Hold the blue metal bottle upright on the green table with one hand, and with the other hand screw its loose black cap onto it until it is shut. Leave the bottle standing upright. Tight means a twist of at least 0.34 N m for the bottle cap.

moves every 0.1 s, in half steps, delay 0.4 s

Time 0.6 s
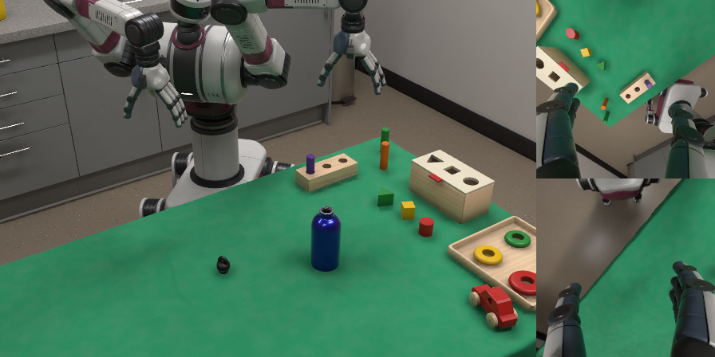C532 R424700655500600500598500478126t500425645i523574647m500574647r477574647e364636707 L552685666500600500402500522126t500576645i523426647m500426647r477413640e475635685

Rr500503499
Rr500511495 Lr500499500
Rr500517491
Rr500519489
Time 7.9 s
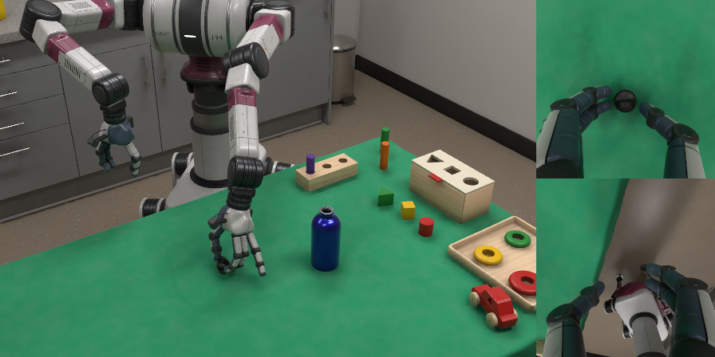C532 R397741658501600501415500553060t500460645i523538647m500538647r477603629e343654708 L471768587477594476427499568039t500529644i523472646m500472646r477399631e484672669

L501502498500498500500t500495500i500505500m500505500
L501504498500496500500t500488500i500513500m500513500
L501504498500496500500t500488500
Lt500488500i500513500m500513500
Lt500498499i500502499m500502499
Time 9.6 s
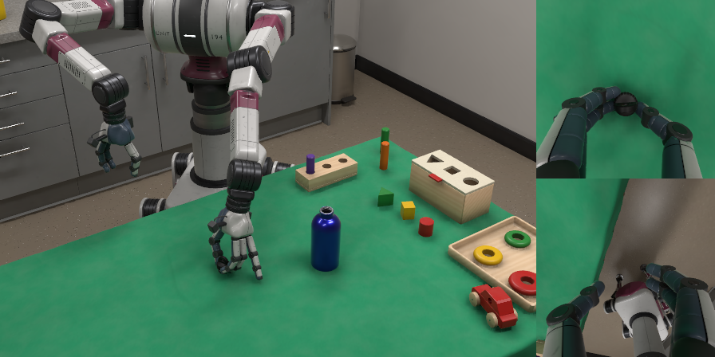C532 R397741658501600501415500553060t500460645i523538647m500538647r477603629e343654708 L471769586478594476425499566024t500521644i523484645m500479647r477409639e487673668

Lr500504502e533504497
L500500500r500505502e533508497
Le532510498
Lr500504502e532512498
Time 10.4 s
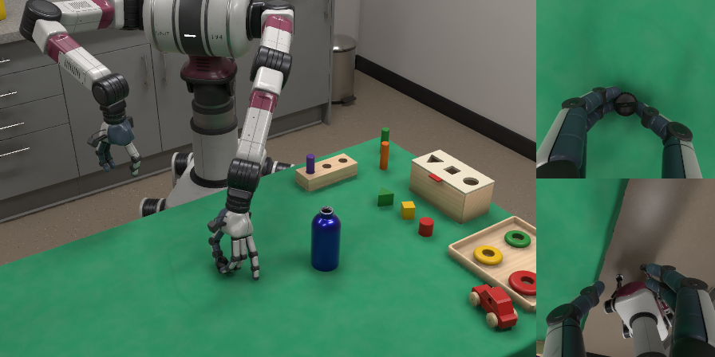C532 R397741658501600501415500553060t500460645i523538647m500538647r477603629e343654708 L471769586478594476425499566024t500521644i523484645m500479647r477419644e501674667

L481440546502488496500t500483494m500518494
L470440581504484496500
L463452604504482496500t500480492i500512496m500520492
L461470617506482496500t500478490i500513495m500522491
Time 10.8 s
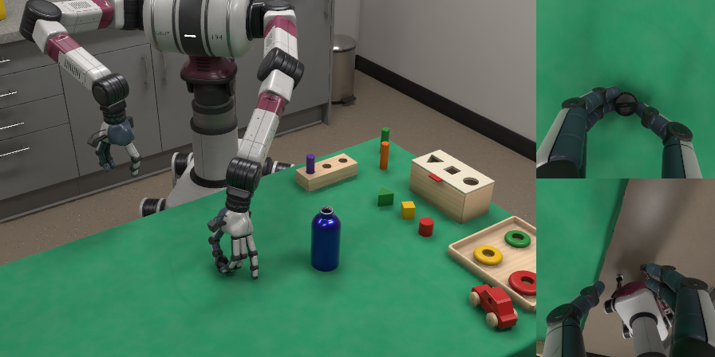C532 R397741658501600501415500553060t500460645i523538647m500538647r477603629e343654708 L471768587479595476424500565024t500521644i523484645m500479647r477422645e507675666

L459488621507482495500t500476490i500514495m500523491
L459498621507480495500
L459512621507480495500
L461524617507480495500
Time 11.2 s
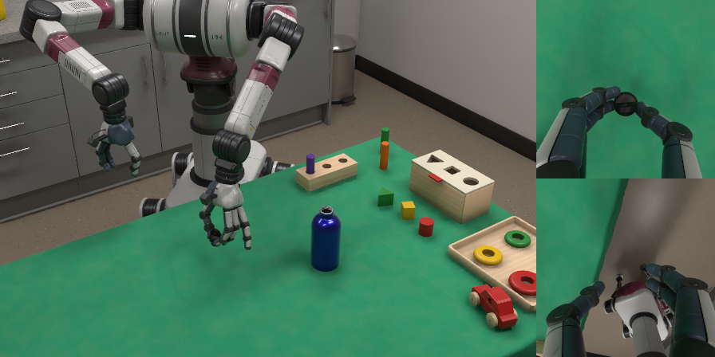C532 R397741658501600501415500553060t500460645i523538647m500538647r477603629e343654708 L465756601483595475418501557024t500521644i523484645m500479647r477423645e506650669

L465538601507482495500
L472546582504486496500
L481548555504490497500
L488544532504492497500t500479491i500512496m500522492
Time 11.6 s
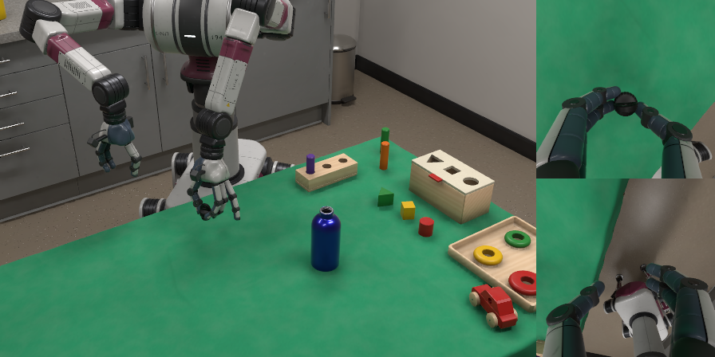C532 R397741658501600501415500553060t500460645i523538647m500538647r477603629e343654708 L457755626489597476411501545024t500521644i523484645m500479647r477423645e487633678

L495534515503494499500t500483493i500509497m500519493
L497522505t500484494i500508498m500518494
L500510500
Li500509497
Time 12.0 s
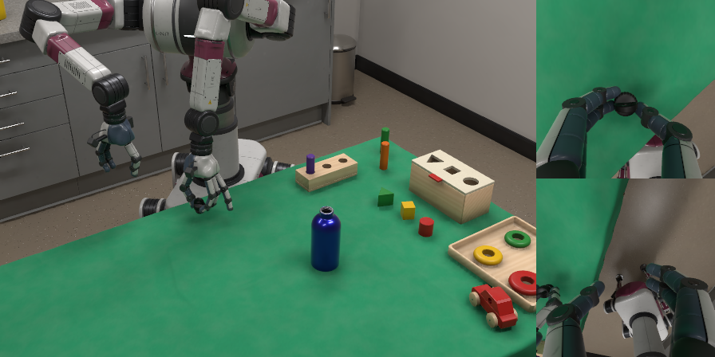C532 R397741658501600501415500553060t500460645i523538647m500538647r477603629e343654708 L451764644495597478406503535024t500521644i523484645m500479647r477423645e468634685

L500502500t500482493i500510497m500520493
Lt500479491i500512495m500522491
Lt500477490i500514495m500524490
Lt500481492i500510496m500518494
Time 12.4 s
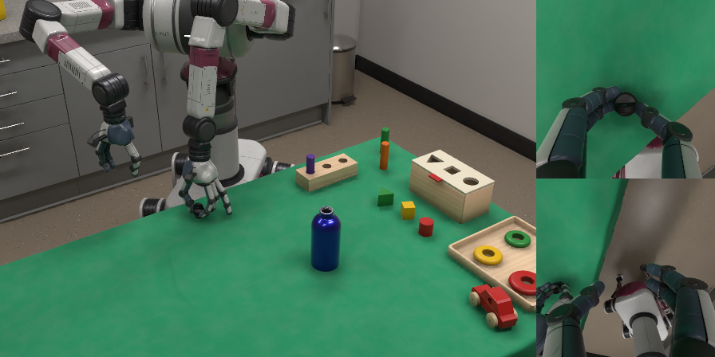C532 R397741658501600501415500553060t500460645i523538647m500538647r477603629e343654708 L450769646496598479405503532024t500521644i523484646m500479647r477423645e465638685

Lt500491499i500501501m500508498
Lt500515506i500483505m500489503r500502500
Lt500542505i500460505m500466504r500503501
Lt500548502i500454502m500458502r500503501
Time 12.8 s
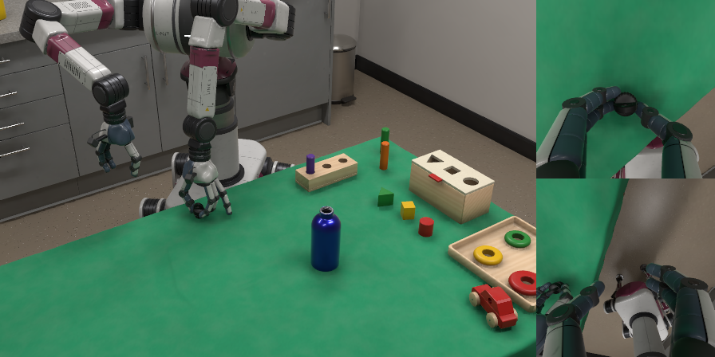C532 R397741658501600501415500553060t500460645i523538647m500538647r477603629e343654708 L450769646496598479405503532024t500521644i523484646m500479647r477423645e465638685

Lt500545497i500465498m500459497
Lt500528495i500478496
Lt500517494i500485496m500486496
Lt500511495
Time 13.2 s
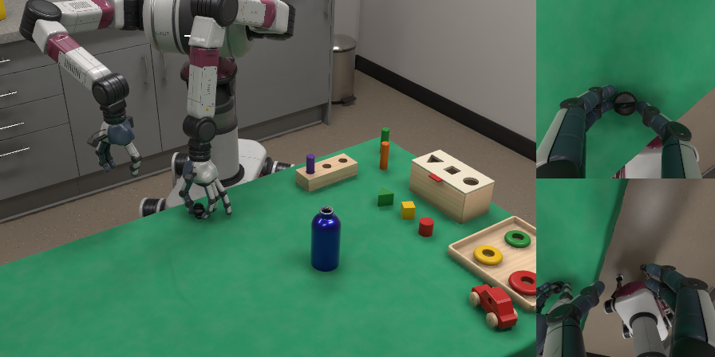C532 R397741658501600501415500553060t500460645i523538647m500538647r477603629e343654708 L450769646496598479405503532042t500529649i523470651m500469650r477424646e465638685

L503494499501496503500t500500497i500502498m500504499r500506500
L505480498504488518500t500490499i500510499m500511499r500513500
L511462496506480537500t500490501i500505500m500506500r500507501
L523444494509466558500t500491503i500502501m500503501r500504501
